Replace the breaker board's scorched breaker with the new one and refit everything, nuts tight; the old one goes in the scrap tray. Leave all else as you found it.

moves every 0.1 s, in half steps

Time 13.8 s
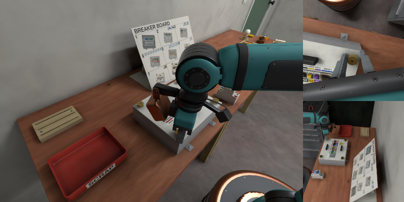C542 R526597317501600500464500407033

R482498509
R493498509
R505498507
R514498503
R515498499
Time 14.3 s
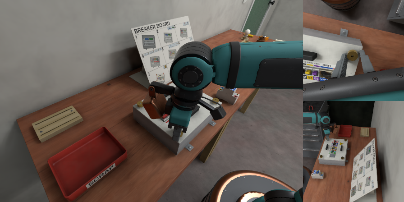C542 R524597319500600500465500406032

hold
hold
hold
R502498499500538500500
R502498499500578500500
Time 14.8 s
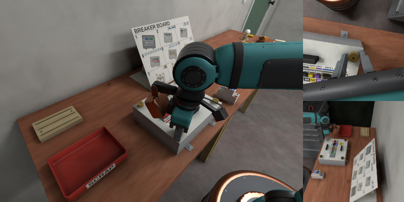C542 R526597318500600500455500411032

R502498499500606500500
R502498499500614500500
R502498499500616500500
R502498501500618500500
R502498501500616500500
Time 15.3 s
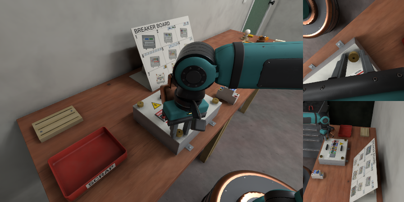C542 R526597318500600500403500476032

R502498501500616500500
R502498498500616500500
R502496498500616500500
R502496500500616500500
R502498499502610499468
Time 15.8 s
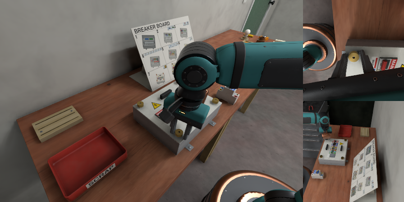C542 R526597318499600500419500559032

R502498499502578499500
hold
R501498499499514499500
R501498498498496499500
R501498498500458500500
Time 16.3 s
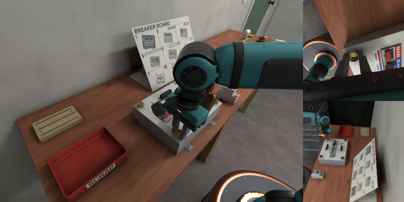C542 R526597319500600500435500576024

R501498498500416500500
R501498499500386500500
R502498499500374500500
R502498499500372500500
R502498499500372500500
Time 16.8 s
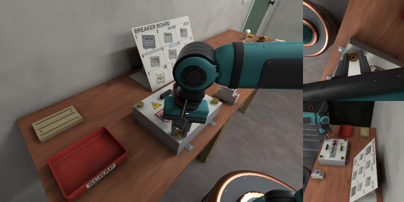C542 R525597319500600500400500503024

R502498498500372500500
R502498498500372500500
R502498499500372500500
R503498499500372500500
R504498498500370500500
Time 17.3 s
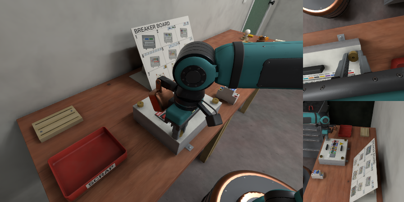C542 R525597319500600500433500426024

R504498499500370500500
R504498500500372500500
R504498499500372500500
R504500499500372500500
R504500500500372500500
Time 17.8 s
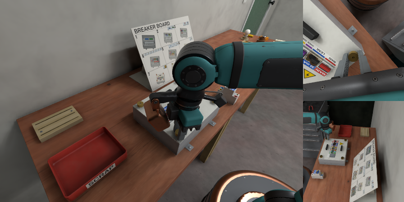C542 R525597318500600500531500405024

R504500501500372500500
R504500500500372500500
R504500501500370500500
R504498501500370500500
R503496501500368500500
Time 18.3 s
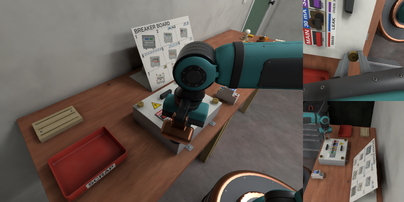C542 R525597318500600500596500471024

R503494501500364500500
R502490502500362500500
R502488502500362500500
R502490500502362500500
R502494501502370501500
